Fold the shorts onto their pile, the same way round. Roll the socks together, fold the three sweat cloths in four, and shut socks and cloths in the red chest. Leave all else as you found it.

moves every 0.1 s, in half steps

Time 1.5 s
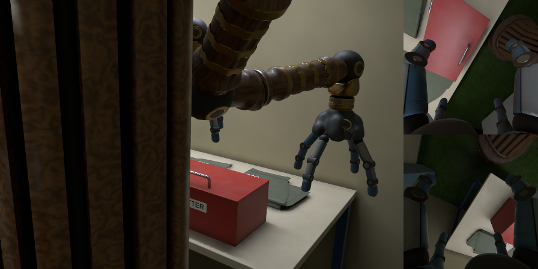C515 R591589481500600500439500579195t500390679i609500679m500609679r391500679e505527422 L498571527500600500561500421195t500610679i610500679m500390679r390500679e398517504

R499498496 L499498496
R510482486502502498500 L513482506504500497500
R526456474505506495500 L536460521507500493500
R537440464505508495500 L549444529509500491500
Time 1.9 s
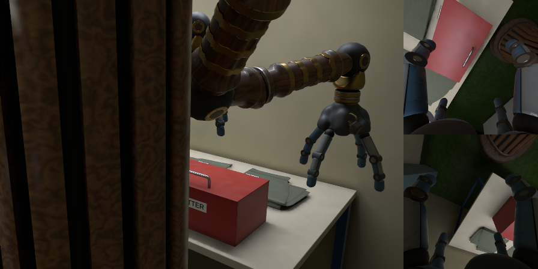C515 R595583478503600502441500581195t500390679i609500679m500609679r391500679e505527422 L503566530503600503561500421195t500610679i610500679m500390679r390500679e400517506

R540436461505506495500e506490511 L551442530511500490500e533490539
R540436461505506495500e506488515 L552442532511500490500e533486539
R538436461505508495500e510488515 L552442532510500488500e532486537
R538436461505508493500e504476524 L549442531510500488500e532486537
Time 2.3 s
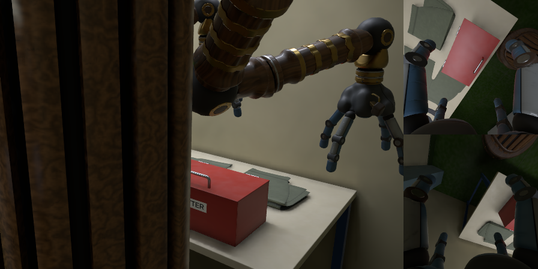C515 R604569470507600507445498584195t500390679i609500679m500609679r391500679e506525424 L515553538511599510561501421195t500610679i610500679m500390679r390500679e408514515

R539438463505508493500e500458536 L549442531513500490500e534484537
R539438463505508493500e501448542 L549442531513498490500e536482535
R538436461505508493500e503444542 L552444532510498488500e534480535
R538438459505508495500e510456537 L552444532510500488500
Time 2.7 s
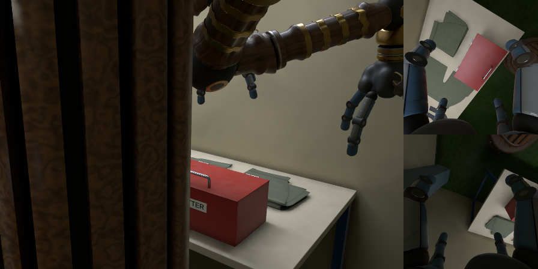C515 R613555462512599511450496587195t500390679i609500679m500609679r391500679e506515432 L526541546518597518562503422195t500610679i610500679m500390679r390500679e416510523

R540438461505508493500e512448539 L551442530512500488500
R540436461505508493500e514444538 L551442528512500488500
R538436461505508493500e523458531 L549442531510500488500
R536436462505508493500e523456531 L549442531510500488500
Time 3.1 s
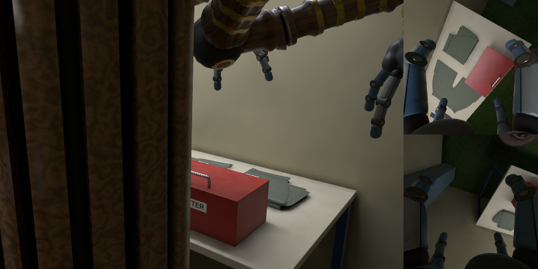C515 R622541454517597515455494589195t500390679i609500679m500609679r391500679e510505440 L538528554526593525563503422195t500610679i610500679m500390679r390500679e424505531

R538438461505508493500e522440537 L551442530513500490500
R528454473503506495500e517452528 L538456522509500492500
R512480486
L500494498
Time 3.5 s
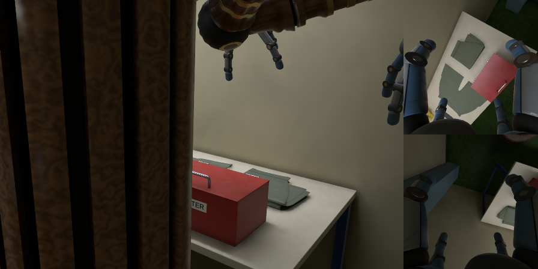C515 R627534450520597516458493591195t500390679i609500679m500609679r391500679e514496446 L545521559530591529563504422195t500610679i610500679m500390679r390500679e429500536

L495498497502500498500
R497498496
hold
hold
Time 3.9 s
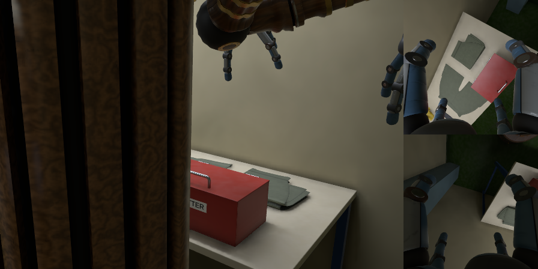C515 R627533450520597516458494591195t500390679i609500679m500609679r391500679e513496445 L544521559530591529563504422195t500610679i610500679m500390679r390500679e429501535

R501500496 L503498493
R501500494 L503496491
R501498494
hold
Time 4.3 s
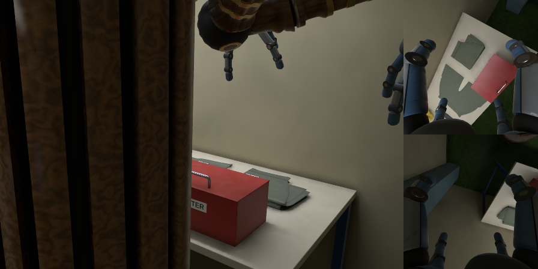C515 R627534450520597516458494591195t500390679i609500679m500609679r391500679e514496445 L545521558530591529563504422195t500610679i610500679m500390679r390500679e429501535

hold
hold
hold
B500501500
B500504501
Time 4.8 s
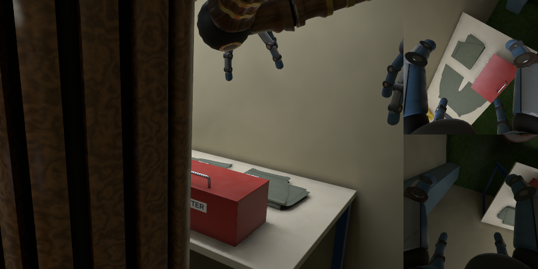C515 R627534450520597516458494591195t500390679i609500679m500609679r391500679e514496446 L545521558530591529563504422195t500610679i610500679m500390679r390500679e429501535

B500508502
B501512502
B501515503
B501518504
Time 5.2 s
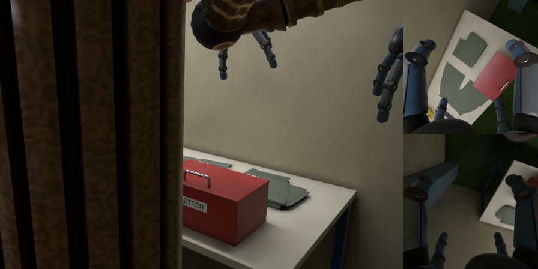C515 R623534456520597516457494590195t500390679i609500679m500609679r391500679e510496450 L540521564530591530564504423195t500610679i610500679m500390679r390500679e425501539

B501520504
B501523504
B501527505
B501530506
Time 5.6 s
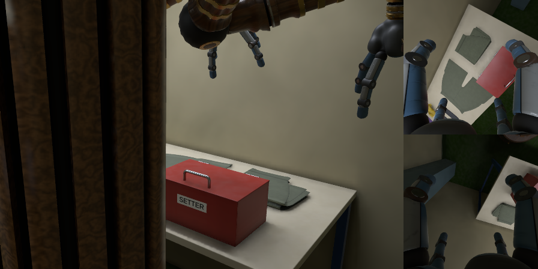C515 R616534467520597516456494590195t500390679i609500679m500609679r391500679e503496458 L531521573530591530565504424195t500610679i610500679m500390679r390500679e417501546

B501532507
B501535507
B502538507
B502540508
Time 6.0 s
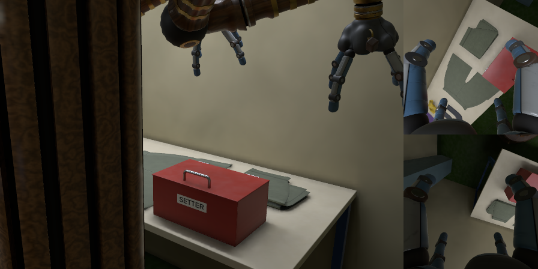C515 R604533483520597517454494589195t500390679i609500679m500609679r391500679e493496471 L517521587529591531566504425195t500610679i610500679m500390679r390500679e404501557

B502542509
B502544509
B502546509
B502548509
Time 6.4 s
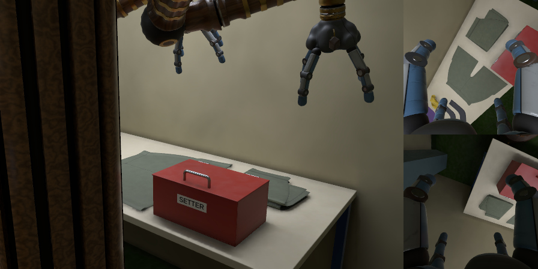C515 R590534502519597517452494587195t500390679i609500679m500609679r391500679e479496487 L500521604528591532568504427195t500610679i610500679m500390679r390500679e388501571

B502550510
B502551511
B502552511
B502553510
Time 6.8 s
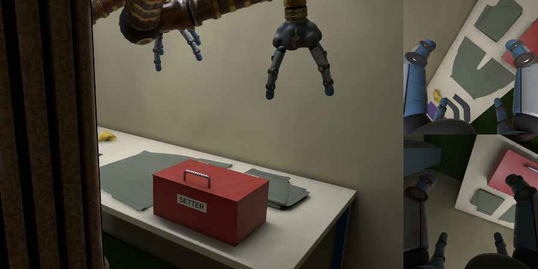C515 R572533524518597518449494586195t500390679i609500679m500609679r391500679e462496505 L479521623527591532571504429195t500610679i610500679m500390679r390500679e369501586

B502554510
B502554511
B502554511
B502554511
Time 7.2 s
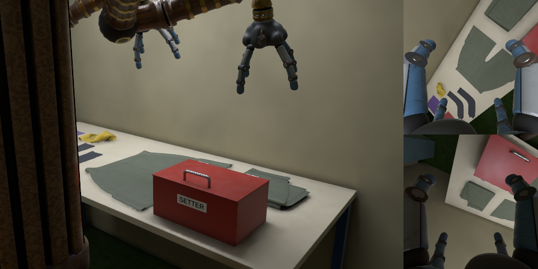C515 R553534547518597518446494584195t500390679i609500679m500609679r391500679e444496524 L457521642526591533573504432195t500610679i610500679m500390679r390500679e348501602

B502555511
B502555511
B502554511
B502553511
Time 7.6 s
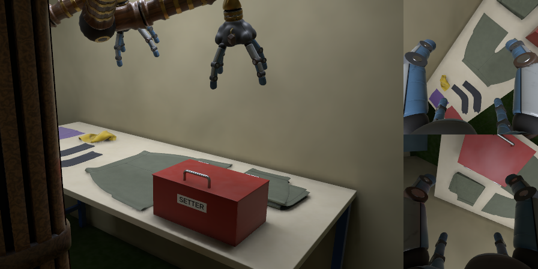C515 R533534569517597519443494582195t500390679i609500679m500609679r391500679e425496542 L434521661525591534575504434195t500610679i610500679m500390679r390500679e326501616

B502553511
B502552510
B502550510
B502548510
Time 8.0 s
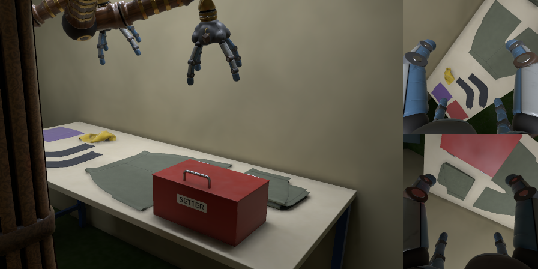C515 R514534588517597520440494580195t500390679i609500679m500609679r391500679e406496559 L411521678524591535577504437195t500610679i610500679m500390679r390500679e306501630

B502547509
B502545509
B502543509
B502541508
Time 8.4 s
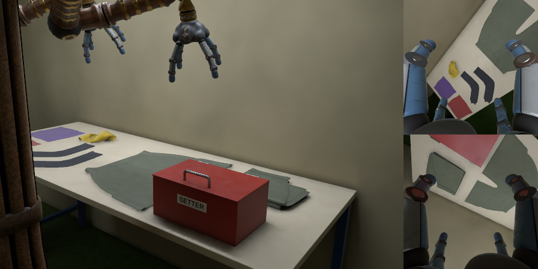C515 R497534605516597520438494578195t500390679i609500679m500609679r391500679e390496573 L392521691523591536579504439195t500610679i610500679m500390679r390500679e287501641

B501539507
B501537507
B501534507
B502531507
